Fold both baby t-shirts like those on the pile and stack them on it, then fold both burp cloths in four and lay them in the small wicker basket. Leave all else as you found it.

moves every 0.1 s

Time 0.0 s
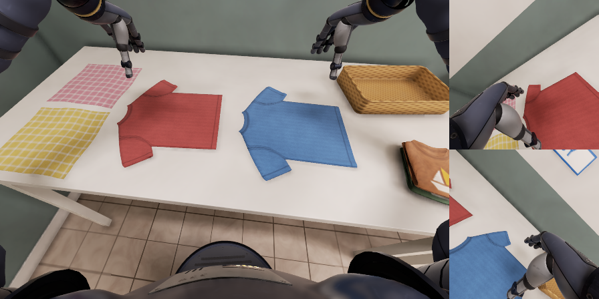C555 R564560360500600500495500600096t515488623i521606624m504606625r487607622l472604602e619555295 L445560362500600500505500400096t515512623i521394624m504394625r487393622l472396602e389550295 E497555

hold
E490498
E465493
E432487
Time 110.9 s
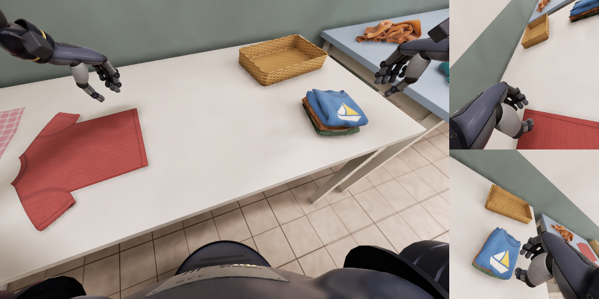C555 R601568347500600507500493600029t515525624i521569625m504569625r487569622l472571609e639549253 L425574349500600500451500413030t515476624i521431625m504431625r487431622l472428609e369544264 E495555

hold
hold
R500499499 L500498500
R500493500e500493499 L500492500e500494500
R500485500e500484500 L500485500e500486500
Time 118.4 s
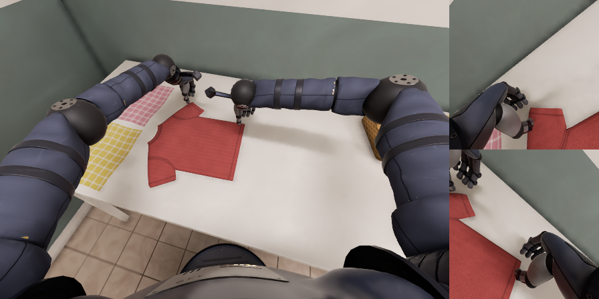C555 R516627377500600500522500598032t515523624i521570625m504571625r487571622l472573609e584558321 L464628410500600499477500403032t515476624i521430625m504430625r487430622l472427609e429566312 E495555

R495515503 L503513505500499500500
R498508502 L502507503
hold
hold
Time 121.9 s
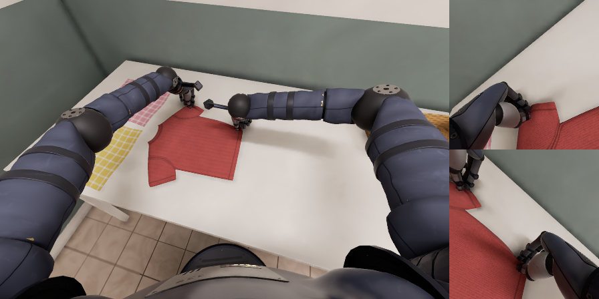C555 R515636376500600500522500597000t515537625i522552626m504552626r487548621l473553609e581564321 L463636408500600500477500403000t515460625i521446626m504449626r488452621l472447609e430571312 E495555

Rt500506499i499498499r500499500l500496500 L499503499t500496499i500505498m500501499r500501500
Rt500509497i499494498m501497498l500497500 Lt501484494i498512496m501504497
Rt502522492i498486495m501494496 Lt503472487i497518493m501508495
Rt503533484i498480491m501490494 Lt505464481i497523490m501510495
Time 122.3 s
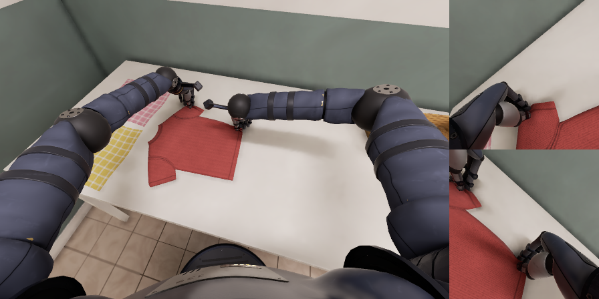C555 R515636375500600500522500597000t516538625i521552626m504550626r487547621l472549609e581564321 L463636408500600500477500403000t514459625i520446627m504451625r488453621l472451609e429571312 E495555

Rt504536482i497478490m501489494
hold
R500502500
hold
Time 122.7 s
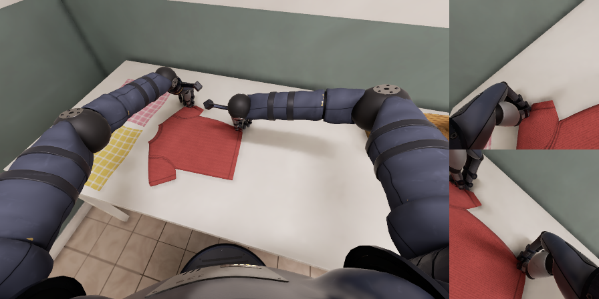C555 R515636375500600500522500597000t516538625i522551626m506550626r487547621l472549609e581564321 L463636408500600500477500403000t514455624i522447626m504454624r488453621l472451609e429571312 E495555

L500501500500500500500
R499500500501500500500 L500495499502500500500
R499497499503500499500 L499487498503500499500e482490498
R499495498504500499500 L498482495503500499500
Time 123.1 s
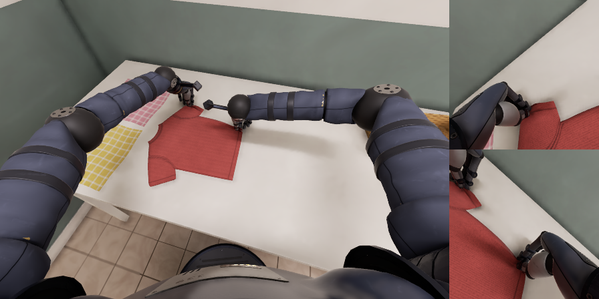C555 R515635375501600502522498597000t516538625i522551626m506550626r487547621l472549609e581563321 L463633407501600502477502403000t514455624i522447627m504454624r488453621l472451609e425569311 E495555

R499494497504500499500 L498482492503500499500
R499494497503500500500 L498483490503500499500
R499495496503500500500 L498483489503500499500
R499495496503500499500 L497485487503500499500
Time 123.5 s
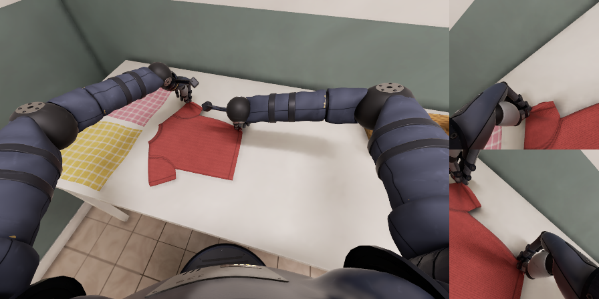C555 R514633374501600507522493597000t516538625i522551626m506550626r487547621l472549609e582563321 L462626403502600507477508403000t514455624i522447627m504454624r488453621l472451609e415564308 E495555

R499495496503500499500 L496486485503500499500
R498495495503500499500 L496486483503500499500
R499496495504500499500 L496488483503500499500
L498493489
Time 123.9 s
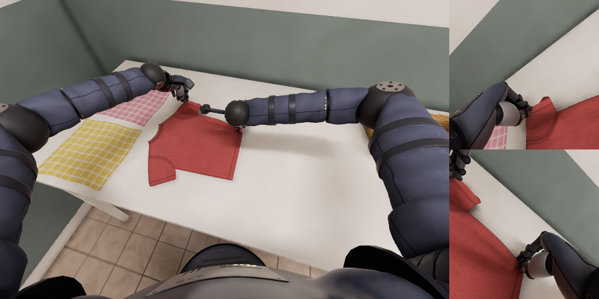C555 R514631372503599512522487597000t516538625i522551626m506550626r487547621l472549609e582562321 L460620396503599513478513403000t514455624i522447627m504454624r488453621l472451609e405562304 E495555

hold
R501500500
L500501500
hold
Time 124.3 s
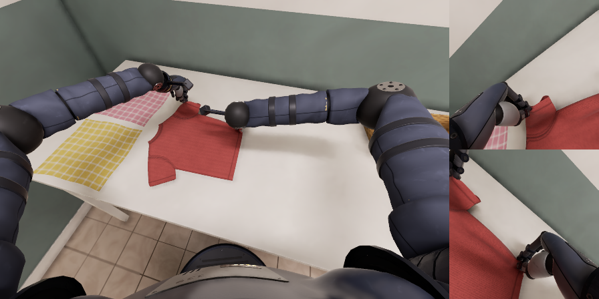C555 R514631372503599513522487597000t516538625i522551626m506550626r487547621l472549609e582562320 L460619395503599513478513403000t514455624i522447627m504454624r488453621l472451609e404561303 E495555

hold
hold
R500500500 L500499499
R499499497501500500500 L498496491501500500500
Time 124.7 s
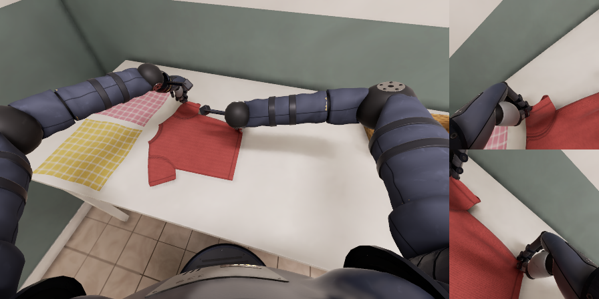C555 R514631372503599513522487597000t516538625i522551626m506550626r487547621l472549609e582562320 L460619395503599513478513403000t514455624i522447627m504454624r488453621l472451609e403561303 E495555

R498497494503500499500 L496492482503500500500e482495489
R498496493504500499500 L494491477504500499500e478495486
R498497493503500499500 L494493476503500499500t505469483e479498485
R499498493503500499500 L495496476503500499500e480502484
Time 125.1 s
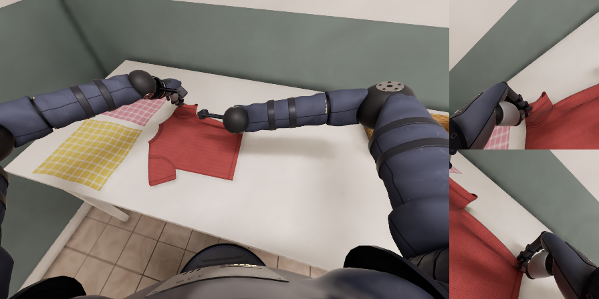C555 R513629369504598518522482596000t516538625i522551626m506550626r487547621l472549609e582562321 L458615385504598518478519404000t514454624i522447627m504454624r488453621l472451609e395560298 E495555

R499498494503500499500 L495497477503500499500e481500484
R499499493503500499500 L494499476503500499500
R498499493504500499500 L494500476503500499500
R498500492503500500500 L495503476503500499500
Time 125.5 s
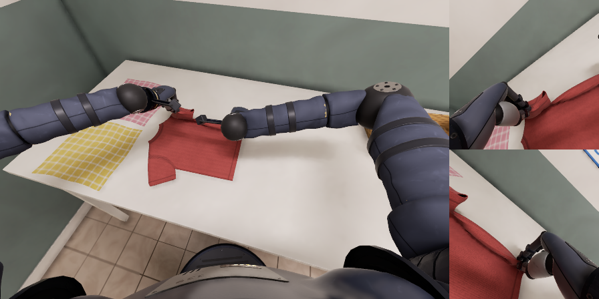C555 R513629366505597523522476595000t516538625i522551626m506550626r487547621l472549609e581562321 L455615375506597523478524405000t514454624i522447627m504454624r488453621l472451609e387561290 E495555

R498501493503500500500 L495504477503500499500
R499502494503500499500 L495505477503500499500
R498502494503500499500 L495506478503500499500
R499502494503500499500 L495509480503500500500
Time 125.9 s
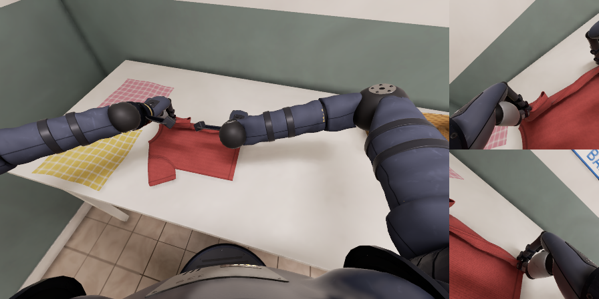C555 R512629364506596528521472593000t516538625i522551626m506550626r487547621l472549609e580563321 L453617365507596528479529407000t514454624i522447627m504454624r488453621l472451609e380565282 E495555

R499503494503500499500e494497502 L496511481502500500500
R499503494503500499500e492494503 L496512482503500499500
R499503495504500499500e491495503 L496513484503500499500
R499504496504500499500e494498502 L497514486503500499500
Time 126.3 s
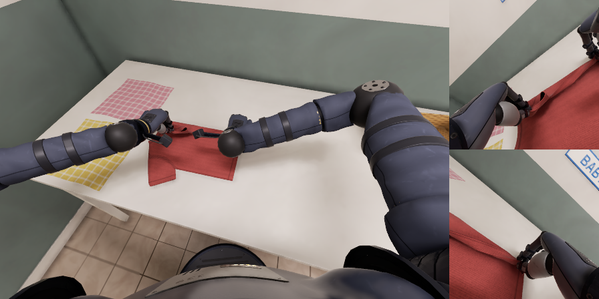C555 R512631361508594533521466592000t516538625i522551626m506550626r487547621l472549609e577562322 L452623357508594533479534408000t514454624i522447627m504454624r488453621l472451609e377569275 E495555

R499504497503500500500e493497502 L498514488503500499500
R500505497503500500500e493497502 L498516491503500499500
R500504497503500499500e492498502 L499516492503500499500
R500504498503500499500e492501501 L498517494503500500500
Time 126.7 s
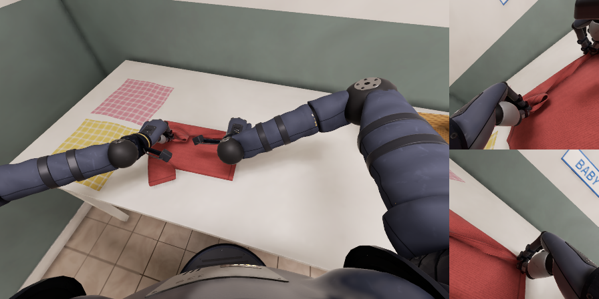C555 R511633360508592537520462590000t516538625i522551626m506550626r487547621l472549609e574561323 L451630353509592537479538410000t514454624i522447627m504454624r488453621l472451609e376574271 E495555

R499505499503500499500 L499516496503500500500
L500510498502500499500
L500504500
hold
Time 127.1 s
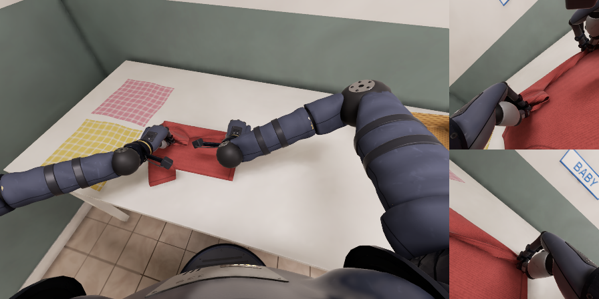C555 R511634360509591539520460589000t516538625i522551626m506550626r487547621l472549609e573562323 L450634353509592539480540411000t514454624i522447627m504454624r488453621l472451609e376577269 E495555

hold
R500500500498500501500t503535482i496480490 L501499500498500501500
R500499500496500501500t502524489i498488495m498496497r500506501l499505501 L501498501496500501500t504481490i498514494m500499499r499494501l499495501
R501499501494500501500t500503497i499505499m499511500r499513501l499512501 L501499501494500501500t502503498i499497499m500491500r499487501l499488501
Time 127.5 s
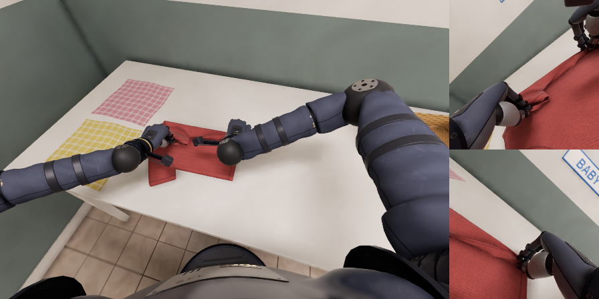C555 R511634360508593535521464591000t516539624i523552626m505551626r487550622l472552610e574562323 L451634353508593535480536409000t514454623i523446627m504453624r487450622l472448610e376576270 E495555

R501499502493500502500t499487500i499515500m498521502r500518501l499519501 L501499502493500502500t501518501i499486500m499477503r500484500l500481501
R500498502492500502500t499483500i498516500m499518500r500517500l500514500 L501498502491500502500t501523502i499484499m499482503r500483500l500486500
R499498502490500502500t499484501i498515499r501510499l501507499 L501497502490500503500t500521502i499486499m501487501l501493499
R500498502488500503500t500494500i499506499m500502498r501505499l501505499 L501498503489500503500t500509500i499495499m501495499l501495499
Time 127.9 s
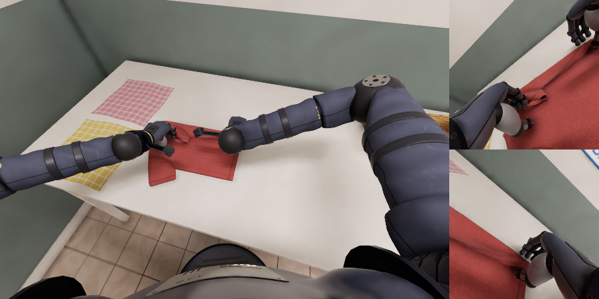C555 R511634360505597522522477595031t515524624i521569625m504570626r487568622l472568609e576559323 L451633353505597522478523405030t515476625i521430625m504433626r487432622l472432609e378572275 E495555

R500498503488500503500t500499500 L502498504488500503500t500501500e507485518
R500498503488500503500i500499500r500501500 L502498504487500503500i500501500e508483519
R500498503487500503500 L502498505487500503500
R500497504487500503500 L502498505488500503500
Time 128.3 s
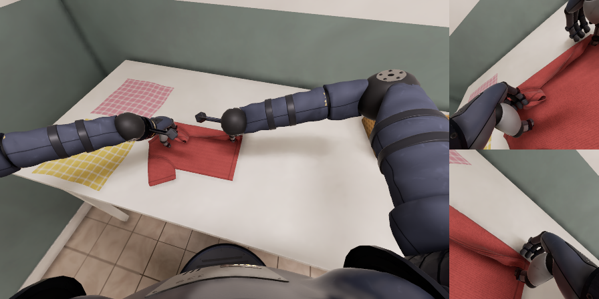C555 R511632361501600503522497597031t515524624i521569625m504569625r488569621l472571609e580557322 L452632355501600503478503403030t515476625i521431625m504431625r487431622l472429609e381565283 E495555

R500498504488500503500 L502498505488500503500
R500498503490500502500 L502498505489500502500
R500498503491500502500 L502498505491500502500
R500499503492500502500 L502499504492500502500
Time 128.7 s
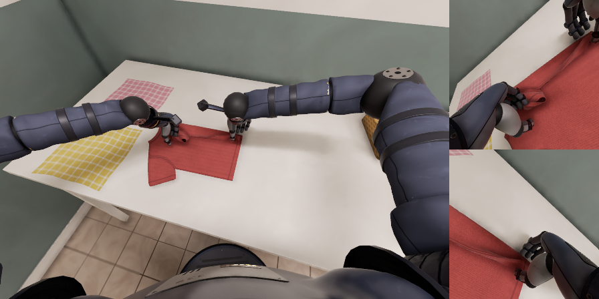C555 R511632362497599487522513597030t515524624i521569625m504569625r488569621l472571609e581555322 L452631356497599487478487403030t515476625i521431625m504431625r487431622l472429609e386561289 E495555

R500499502494500502500 L501500503494500501500
R499500501 L500499502497500501500
hold
hold
hold
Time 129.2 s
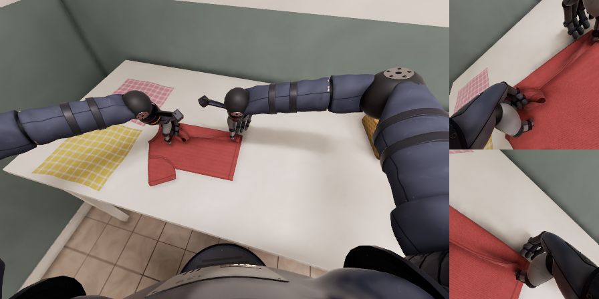C555 R510632362496598483522517596030t515524624i521569625m504569625r488569621l472571609e581556322 L452631357496598483478482404030t515476625i521431625m504431625r487431622l472429609e388561292 E495555

hold
hold
R500500499499500500500 L500501498
R500501497 L500501497499500500500
R500501496499500500500 L499502496
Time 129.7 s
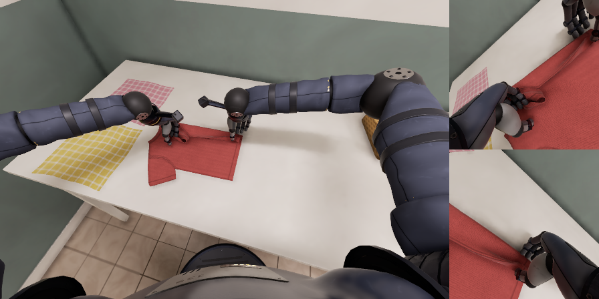C555 R510632361496598482522518596030t515524624i521569625m504569625r488569621l472571609e581556322 L452632356496598482478482404030t515476625i521431625m504431625r487431622l472429609e388561291 E495555

R499501495498500500500 L499502495498500500500
R498501494 L499502493
R498502493499500500500 L498501492499500500500
R498502491 L498501491
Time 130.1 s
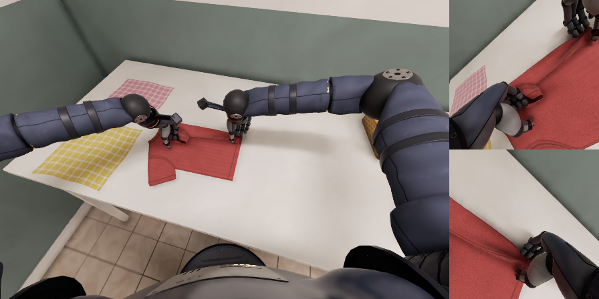C555 R510633359496598480522520595031t515524624i521569625m504569625r488570621l472571609e581556322 L451632353496598480478480405030t515476625i521431625m504431625r487431622l472429609e387561290 E495555

R498501490 L498501490
R498501490 L498502489e496497496
R498501490 L497501489
R498501489 L497500489
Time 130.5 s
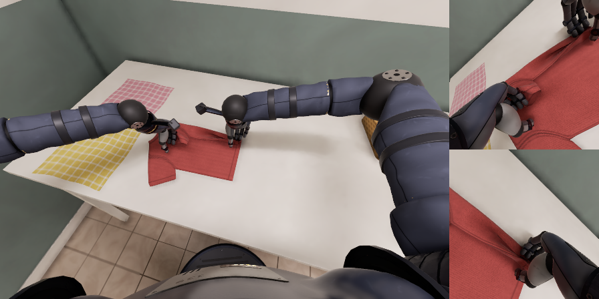C555 R509633354496598480522520595030t515524624i521569625m504569625r488569621l472571609e581556322 L450633348496598480478480404030t515476625i521431625m504431625r487431622l472429609e384560288 E495555

R498501489 L497501488499500500500
R498501489 L498501489
R498500490 L498500490
R498499491 L497499491
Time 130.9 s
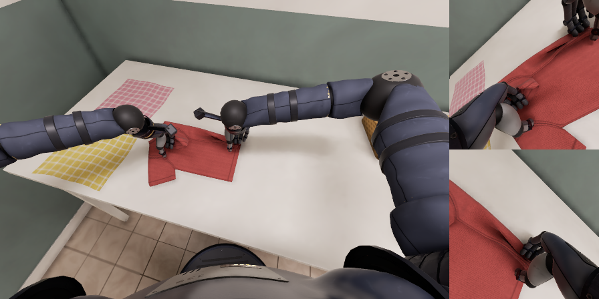C555 R508633350496598480522520595030t515524624i521569625m504569625r488569621l472571609e581557322 L449633343496598480478479405030t515476625i521431625m504431625r487431622l472429609e382561285 E495555

R497499492 L498499491
R498499492 L499499493
R499499493 L499499494
R499499495 L499499495
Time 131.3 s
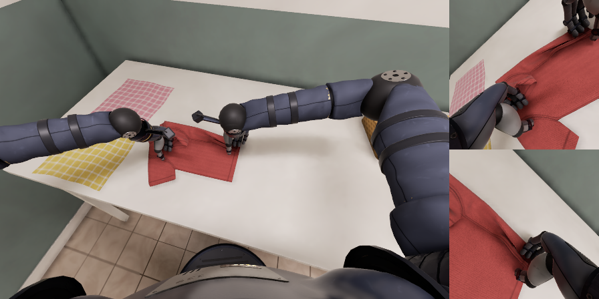C555 R507633346496598480522520595030t515524624i521569625m504569625r488569621l472571609e581557322 L449633340496598480478479405030t515476625i521431625m504431625r487431622l472429609e380560283 E495555

R499499496 L499499496
hold
L500500499
hold
hold
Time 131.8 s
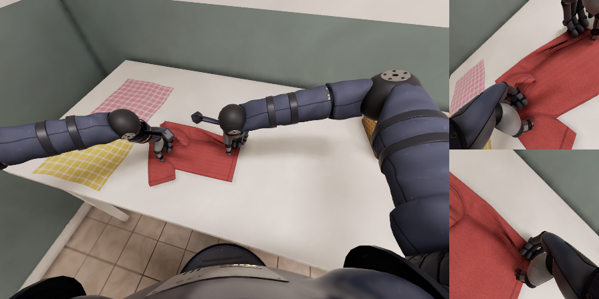C555 R507633346496598480522520595030t515524624i521569625m504569625r488569621l472571609e581557322 L448633339496598480478479405030t515476625i521431625m504431625r487431622l472429609e380560282 E495555

R499497497t500495500i500505500m500505500r500505500l500506500 L499497498501500500500t500501500i500499500m500499500r501498499l500499500
R499494495502500500500t500487500i500514500m500514500r500512500l500514500 L498494495502500500500
R499492492503500500500t500484500i500516500m500516500r500516500l501516500 L498492492503500500500r500499500l500499500
R499491490504500499500 L498491490503500499500
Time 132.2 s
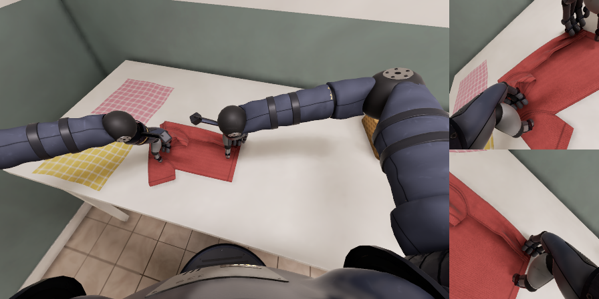C555 R507630343496598483522517596058t515511624i521584625m504584625r488583622l472587609e581556322 L448630337496598483478482404032t515476625i521430625m504430625r487429622l472428609e378560280 E495555

R498490489505500499500 L497491489504500499500
R497490487505500499500 L496491487504500499500
R497490485505500498500 L496493485504500499500
R497492484505500498500 L496495484504500499500
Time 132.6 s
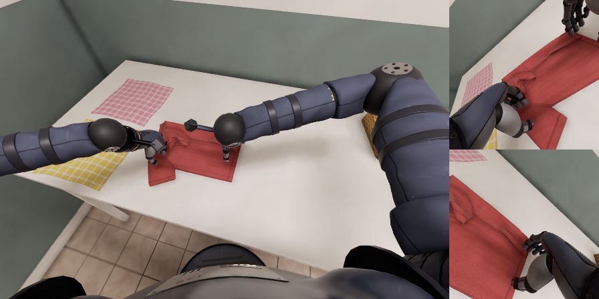C555 R505626337498600491523509597064t515507624i521586625m504586625r488586621l473589609e579554322 L446627331498599489478489403032t515476625i521430625m504430625r487429622l472428609e374559273 E495555

R496494482505500499500 L496497483504500499500
R496496482506500499500 L496499483504500499500
R497497482506500498500 L496500483504500499500
R497498481505500498500 L495501483504500499500
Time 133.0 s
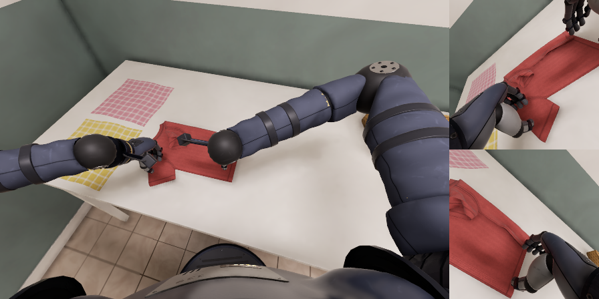C555 R504624330500600500523500597064t515507624i521586625m504586625r488586621l473589609e574553324 L444626324499600496478496403032t515476625i521430625m504430625r487429622l472428609e370559265 E495555

R496498481505500499500 L495503483504500499500
R496499483505500499500e481495503 L496503484504500499500
R497500485504500499500e480489503 L497503485503500499500
R497499486503500499500e483492502 L497504487502500500500
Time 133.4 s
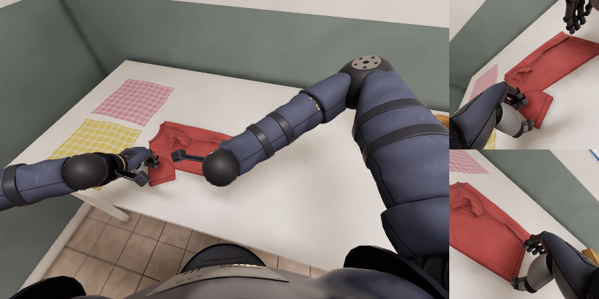C555 R502624323501600508523492597064t515507624i521586625m504586625r488586621l473589609e566551325 L443628317501600501478502402032t515476625i521430625m504430625r487429622l472428609e367560257 E495555

R498500488503500499500e486498501 L498504490502500500500
R499500492502500499500e491501501 L499503493
R499500495 L499502495
hold
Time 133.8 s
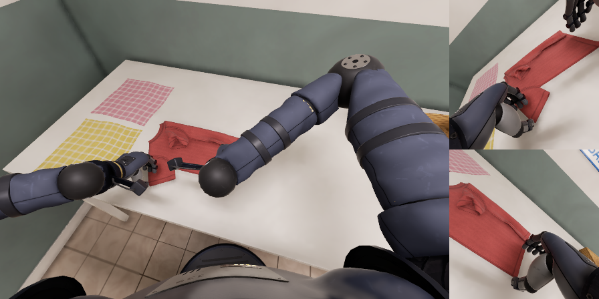C555 R502623320502599510523490597064t515507624i521586625m504586625r488586621l473589609e562551325 L442628315501600503478503403032t515476625i521430625m504430625r487429622l472428609e366560254 E495555

R500500500
hold
L501499501e500496503
L502497505
L503495510499500500500
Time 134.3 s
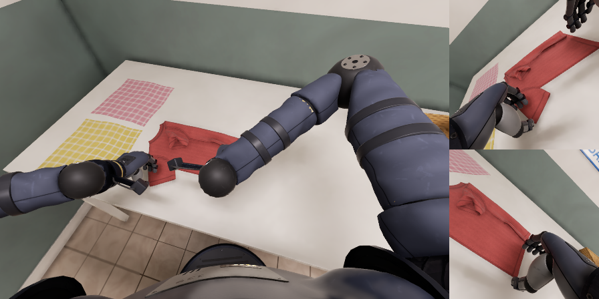C555 R502623320502599510523490597064t515507624i521586625m504586625r488586621l473589609e562551325 L442628316501600503478503403032t515476625i521430625m504430625r487429622l472428609e366560255 E495555

L504494512498500500500
L504493514498500500500
L505492517498500501500
L506492518497500501500
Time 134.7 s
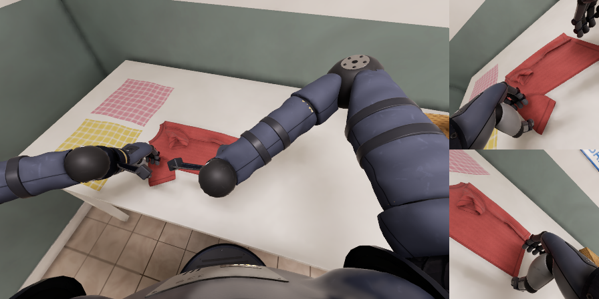C555 R502623320502599510523490597064t515507624i521586625m504586625r488586621l473589609e562551325 L444625322500600500478500402032t515476625i521430625m504430625r487429622l472428609e368559261 E495555

L507492520497500501500
L507493522497500501500
L507494523497500501500
L507494524497500501500
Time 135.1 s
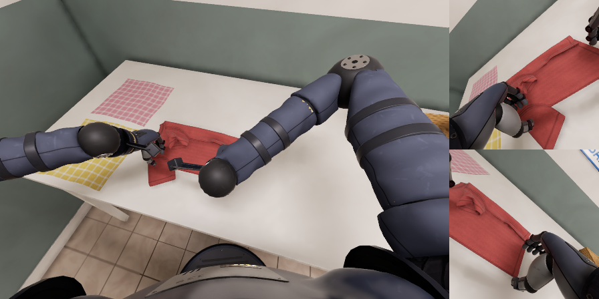C555 R502623320502599510523490597064t515507624i521586625m504586625r488586621l473589609e562551325 L447622331499600495478494403032t515476625i521430625m504430625r487429622l472428609e372558271 E495555

L508495526497500500500e513495523
L508497527496500500500e514493524
L508499530496500501500
L509501533496500501500
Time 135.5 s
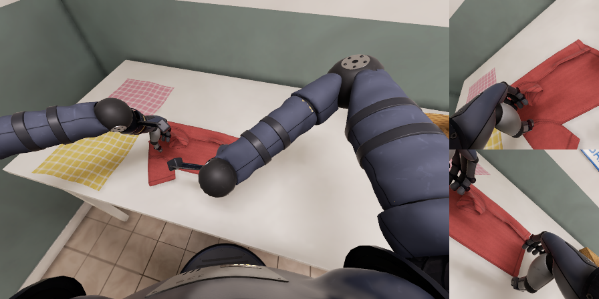C555 R502623320502599510523490597064t515507624i521586625m504586625r488586621l473589609e562551325 L450620343498599488478488403032t515476625i521430625m504430625r487429622l472428609e379555282 E495555

L511503536496500501500
L511505537495500501500
L509508533496500501500
L507509527497500501500
